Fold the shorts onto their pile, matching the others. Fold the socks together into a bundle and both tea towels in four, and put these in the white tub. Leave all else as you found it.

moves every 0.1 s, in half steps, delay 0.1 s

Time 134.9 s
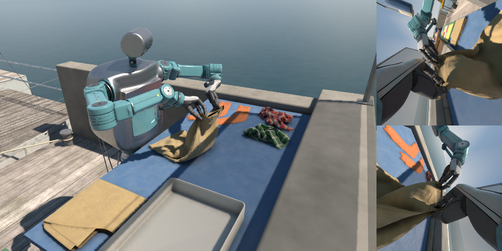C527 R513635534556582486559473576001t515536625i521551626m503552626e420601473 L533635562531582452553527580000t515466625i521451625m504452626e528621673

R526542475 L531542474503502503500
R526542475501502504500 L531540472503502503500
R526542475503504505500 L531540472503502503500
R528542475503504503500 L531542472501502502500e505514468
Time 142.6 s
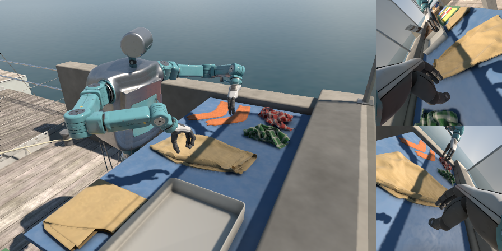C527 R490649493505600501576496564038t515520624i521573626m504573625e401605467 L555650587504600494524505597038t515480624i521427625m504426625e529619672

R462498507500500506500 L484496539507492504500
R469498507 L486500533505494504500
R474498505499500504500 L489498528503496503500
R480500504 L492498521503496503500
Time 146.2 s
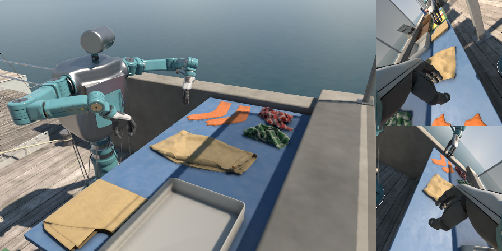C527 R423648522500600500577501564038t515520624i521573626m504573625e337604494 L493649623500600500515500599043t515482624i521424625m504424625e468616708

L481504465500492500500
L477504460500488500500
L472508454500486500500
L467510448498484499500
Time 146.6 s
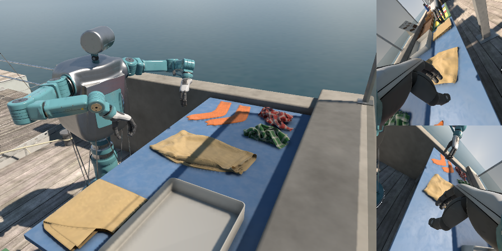C527 R423648522500600500577501564038t515520624i521573626m504573625e337604494 L489650616500600500508500600043t515482624i521424625m504424625e470618704

L466512446500484500500
L469512445500484500500
L468514447500484500500
L467516448498484499500
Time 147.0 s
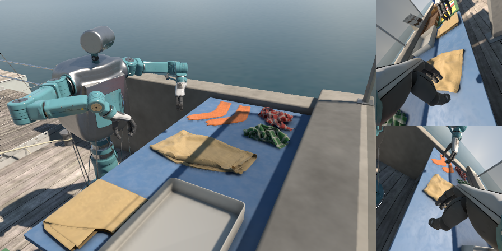C527 R423648522500600500577501564038t515520624i521573626m504573625e337604494 L483652605500600500498500600043t515482624i521424625m504424625e473620698

L467518448498484499500
L467520448500484500500e512510453
L467520448500486500500
L469518449500486500500
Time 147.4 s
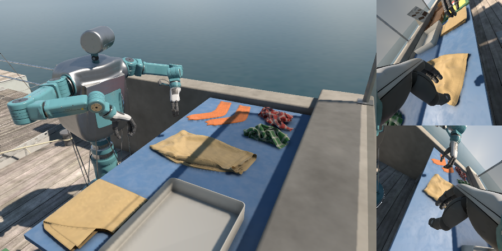C527 R423648522500600500577501564038t515520624i521573626m504573625e337603494 L476656594500600500486500599043t515482624i521424625m504424625e475623689

L469520451500484500500
L471522452500484500500
L469522451498484499500
L469522451498484499500
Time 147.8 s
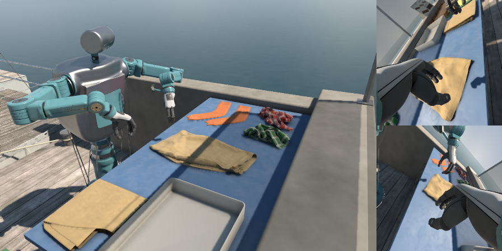C527 R423648522500600500577501564038t515520624i521573626m504573625e337603494 L469661582500600500473500596043t515482624i521424625m504424625e477627674

L469522451500484500500
L467524450500482500500
L461526449500482500500
L457528448500482500500
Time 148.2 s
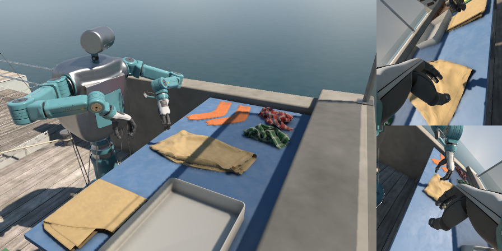C527 R423648522500600500577501564038t515520624i521573626m504573625e337603494 L463665573500600500463500593043t515482624i521424625m504424625e476631664

L457530448500482500500e481518432
L460534453500482500500
L467536463499482498500
L476540474499484498500
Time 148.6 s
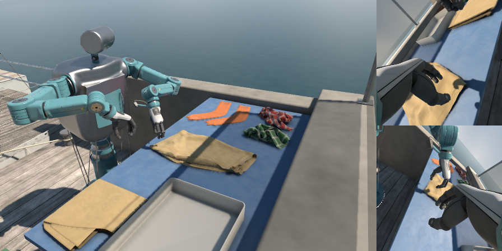C527 R423648522500600500577501564038t515520624i521573626m504573625e337603494 L453672561500600500449499586043t515482624i521424625m504424625e470637647

L488540486498488499500
L495540496496494499500
L500538500
L500534500497500497500
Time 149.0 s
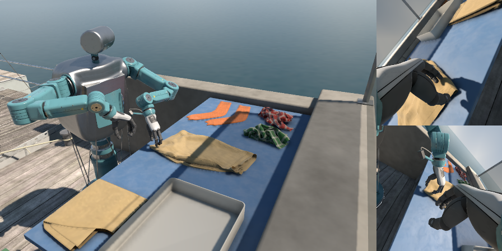C527 R423648522500600500577501564038t515520624i521573626m504573625e337603494 L451680558501600499443501582043t515482624i521424625m504424625e468641645

L500528500
L499520502498500499500
L499510502
hold
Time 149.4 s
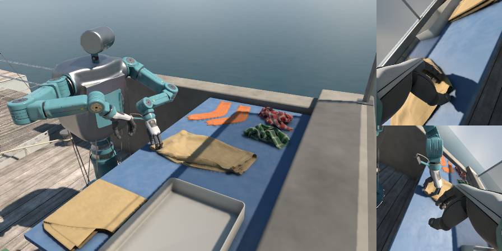C527 R423648522500600500577500564038t515520624i521573626m504573625e337603494 L451686558502600497443504582043t515482624i521424625m504424625e466644647

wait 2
L500506500500500500500t500495500i500505500m500504500
L502506499
L502506499500500500500i500505500m500504500
L503506497i500505500m500504500
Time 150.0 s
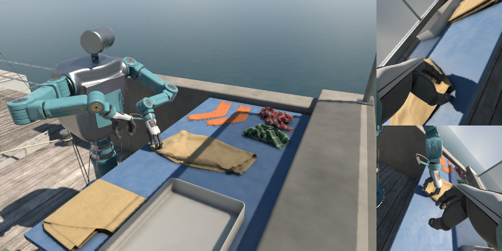C527 R423648522500600500577501564038t515520624i521573626m504573625e337604494 L451685558502600496443504582039t515481624i521427625m504427625e466644647

L503506497499500498500t500496500i500505500m500504500
Li500505500m500504500
L502506499498500499500t500495500i500506500m500504500
L503508497498500499500i500506500m500504500
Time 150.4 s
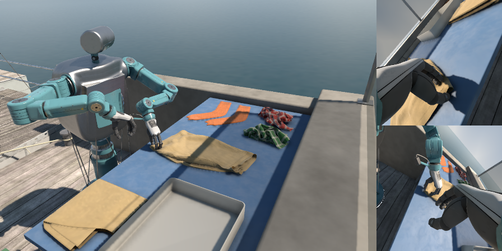C527 R423648522500600500577501564038t515520624i521573626m504573625e337604494 L451685557503600495443506582034t515480624i521432626m504431625e466644647

L505508497t500494500i500506500m500504501
L503508497499500498500i500506500m500504501e502498501
L503508497497498497500t500494500i500506500m500505500
L503508497t501493500i500507500m500506500
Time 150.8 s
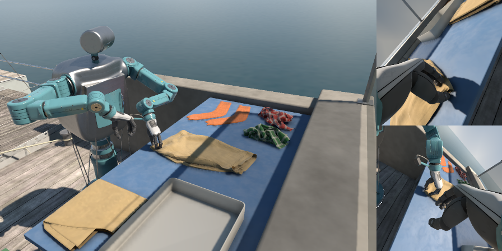C527 R423648522500600500577501564038t515520624i521573626m504573625e337604494 L452685557504600494443507582025t515478625i521439626m504436626e467644647

L502508499499500498500t501492500i500507500m500506500
L505508497t501492500i500507500m500506500
L505508497499500498500t501491499i500507499m500506499
L505508497t500491499i500508498m500506499
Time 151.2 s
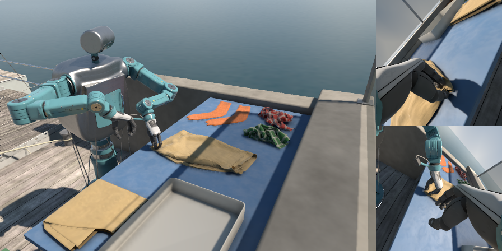C527 R423648522500600500577501564038t515520624i521573626m504573625e337604494 L452685556505600493443508582015t515474625i521446626m504442626e466644647

L503508497496500499500t500491499m500506499
L503508497m500505500
Lt500493499m500505500
L502508499501500498500t501492500m500505500
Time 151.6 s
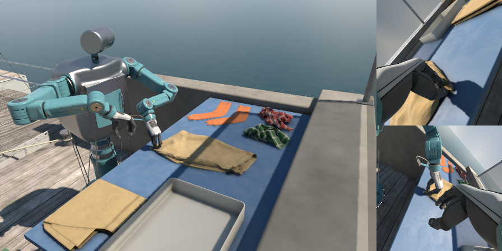C527 R423648522500600500577501564038t515520624i521573626m504573625e337604494 L453685555505599491443510581002t515468625i521452625m504449626e466644647

Lt501489497i499505498m500503498
Lt503475491i498514493m501507495
Lt505463483i497522488m501512493
Lt505461481i497524487m501512494
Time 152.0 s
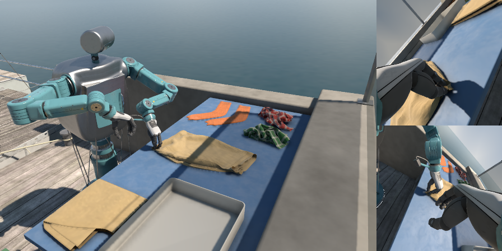C527 R423648522500600500577500564038t515520624i521573626m504573625e337604494 L453685555506599491443511582000t515465625i521452625m504452624e466644647

hold
Lm500512493
L501504504
L503498505
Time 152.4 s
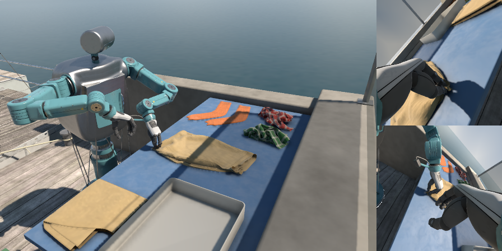C527 R423648522500600500577500564038t515520624i521573626m504573625e337604494 L453685555506599491443511582000t514464625i521453625m504453625e466644647

L503488505
L504476507
L508466509
L509460511
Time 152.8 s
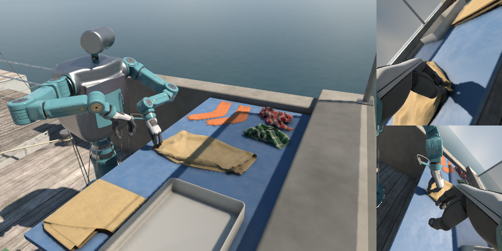C527 R423648522500600500577500564038t515520624i521573626m504573625e337604494 L454682557506599492443510582000t514463625i521453625m503453625e468642648

L512454514
L513448519e519468514
L516442524
L519442527
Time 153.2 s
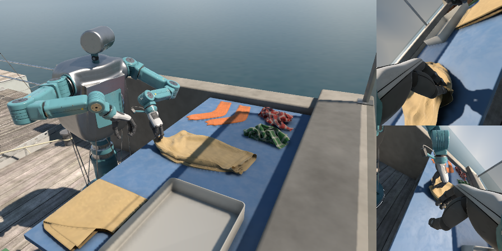C527 R423648522500600500577500564038t515520624i521573626m504573625e337603494 L456673559506599491443511582000t514463625i521453625m503453625e470638650

L521442527
L521440529502500501500
L522442532
L523442534
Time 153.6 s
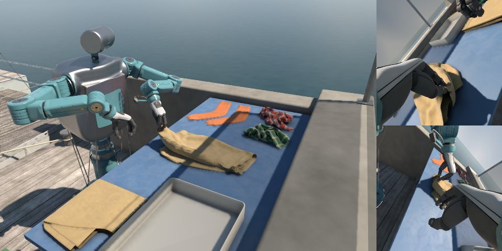C527 R423648522500600500577500564038t515520624i521573626m504573625e337603494 L461659566506599492443510582000t514463625i521453625m503453625e475630656

L525446535501500502500
L527450535
L528454538e512468537
L528458538e511468539
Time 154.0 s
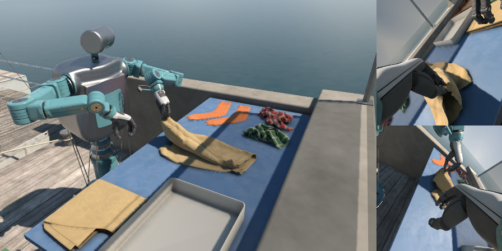C527 R423648522500600500577500564038t515520624i521573626m504573625e337603494 L465649573505600492443509582000t514463625i521453625m503453625e477626661

L528464538502500501500
L528470540
L530472540502500501500
L532474541504500501500
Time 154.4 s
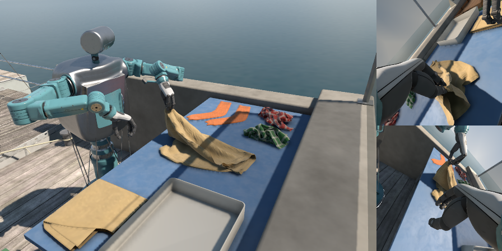C527 R423648522500600500577500564038t515520624i521573626m504573625e337604494 L471641581505600493443509582000t514463625i521453625m503453625e479620669

L535476542503500503500
L535476544503500503500
L536478546
L538480547504500501500
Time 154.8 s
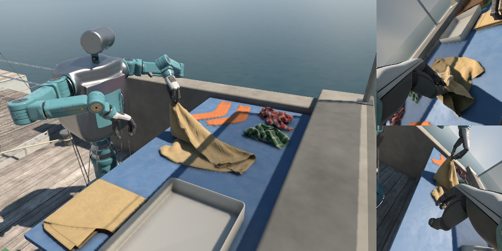C527 R423648522500600500577500564038t515520624i521573626m504573625e337604494 L478636590503600495443506582000t514463625i521453625m503453625e478617679

L540480547
L541482550504500501500
L541484552503498503500
L543486552503498503500
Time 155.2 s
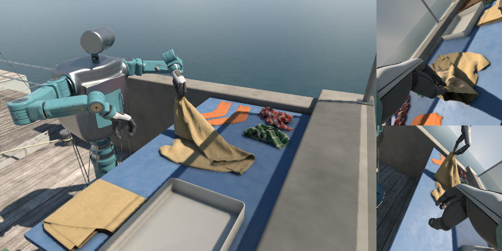C527 R423648522500600500577500564038t515520624i521573626m504573625e337604494 L488631602502600497443503582000t514463625i521453625m503453625e476615691

L541488550
L539492545504500501500
L534494539
L528498533e490490526
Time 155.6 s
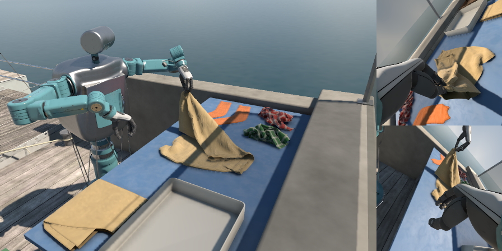C527 R423648522500600500577500564038t515520624i521573626m504573625e337604494 L496629612501600499442501582000t514463625i521453625m503453625e474614698

L523498528502500501500
L517498520
L511498514
hold
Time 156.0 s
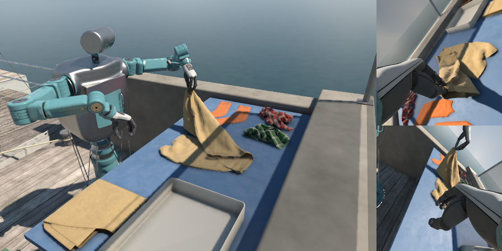C527 R423648522500600500577500564038t515520624i521573626m504573625e337604494 L500629617500600500443500582000t514463625i521453625m503453625e472612701

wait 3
L500500500
hold
hold
R502500501t500499500i500501500m500501500
R507500506500502500500t500498500i500502500m500502500
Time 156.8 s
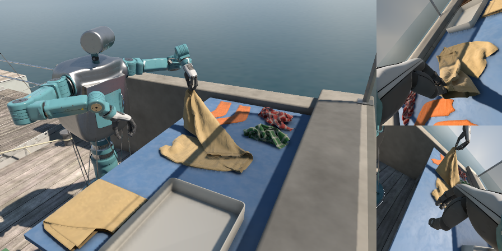C527 R423648522500600500577501564038t515520624i521573626m504573625e337604494 L501629618500600500443500582000t514463625i521453625m503453625e472612701

R516502511500504500500
R526504518500506500500
R533506522500508500500
R541510529500510500500
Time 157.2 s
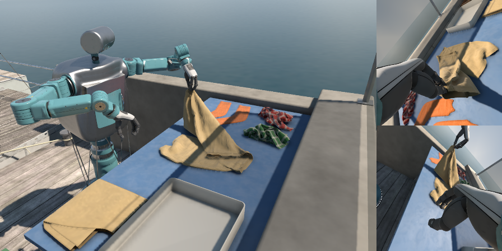C527 R427649525499600500579501562041t515519624i521575626m504575625e340604494 L501629618500600500443500582000t514463625i521453625m503453625e472612701

R548514533500512500500
R555518539501514498500e554496508
R557524540501516498500e557494511
R555528539501516498500
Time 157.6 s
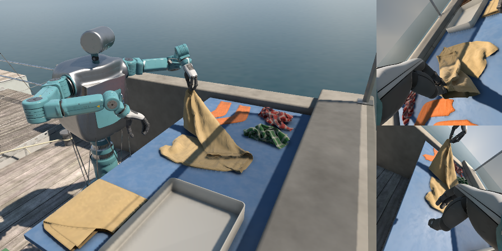C527 R438652532499600500584500554042t515519624i521575626m504575625e350603495 L501629618500600500442500582000t514463625i521453625m503453625e472612701

R554530537500516500500
R550534534498516499500
R547536533499516498500
R541540529501516498500
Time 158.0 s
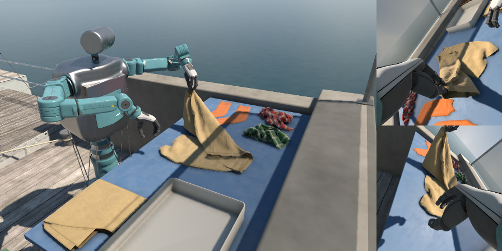C527 R450660541500600500591501542042t515519624i521575626m504575625e365604499 L501629618500600500442500582000t514463625i521453625m503453625e472612701

R537542524501516498500
R534542520501516498500
R530544519500516500500e536514519
R525546516500516500500
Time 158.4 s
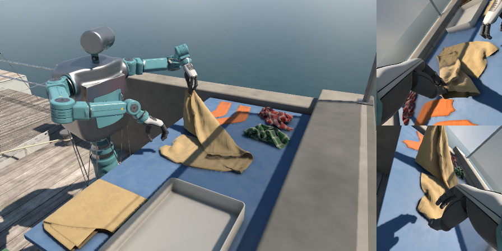C527 R457668545500600500595500533042t515519624i521575626m504575625e371607502 L501629618500600500443500582000t514463625i521453625m503453625e472612701

R522546511499514498500
R517548507499510496500
R513548506501506496500
R507544504501506496500
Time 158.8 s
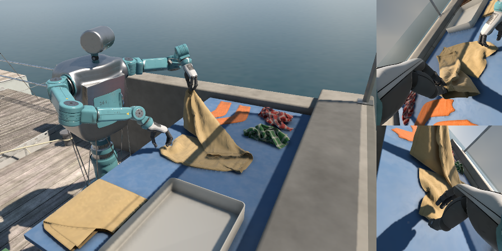C527 R462680548501600501597499524042t515519624i521575626m504575625e377614506 L501629618500600500443500582000t514463625i521453625m503453625e472612701

R505536504501504496500
R503528503
R502520501501502498500
R502510501
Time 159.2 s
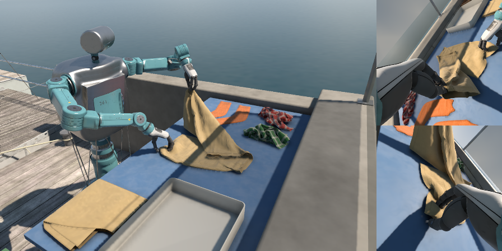C527 R463686548503600501598496521042t515518624i521575626m504575625e377618506 L501629618500600500443500582000t514463625i521453625m503453625e472612701

R501506498
hold
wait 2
R500506500t500503501i500497500m500498501
R502506501499500498500t500505500i500494500m500496500
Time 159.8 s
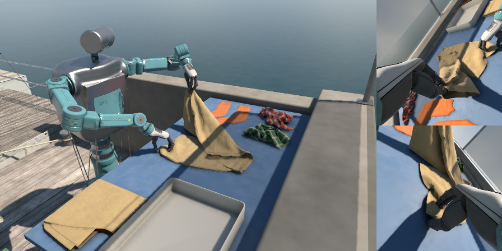C527 R463686548503600501598496521042t515518624i521575626m504575625e377618507 L501629618500600500443500582000t514463625i521453625m503453625e472612701

R502506499m500495500
R502506499501500498500t500507500i500494500m500495500
R504506499501500496500i500494500m500495500
R504506499t500506500i500494500m500495500
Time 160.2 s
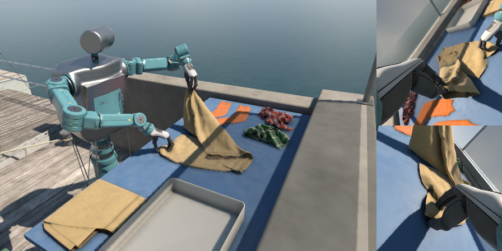C527 R463685549504600501598495521036t515519625i521569626m504570625e377619507 L501629618500600500443500582000t514463625i521453625m503453625e472612701

R504508499t500507500i500494500m500495500
R504508499501500496500t500508500i500494500m500495500
R504508499t500508499i500493499m500495500
Rt501510499i500493499m500495500
